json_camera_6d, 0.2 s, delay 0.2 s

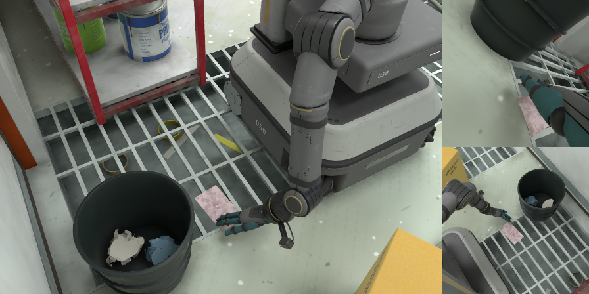R 74 211 1014, 6 66 75, -93 -23 28, 23, tips 46 88 62, 23 121 81, 7 126 89. Camera 939, 0 -64 -77
{"arm": {"position": [0.074, 0.211, 1.014], "rotation": [-0.357, 0.713, -0.603, -0.932, -0.229, 0.282], "gripper": 0.023, "thumb": [0.046, 0.088, 0.062], "index": [0.023, 0.121, 0.081], "middle": [0.007, 0.126, 0.089]}}

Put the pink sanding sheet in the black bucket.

{"arm": {"position": [0.043, 0.136, 1.022], "rotation": [-0.039, 0.764, -0.644, -0.999, -0.011, 0.048], "gripper": 0.024, "thumb": [0.047, 0.088, 0.062], "index": [0.023, 0.120, 0.081], "middle": [0.004, 0.129, 0.086]}}
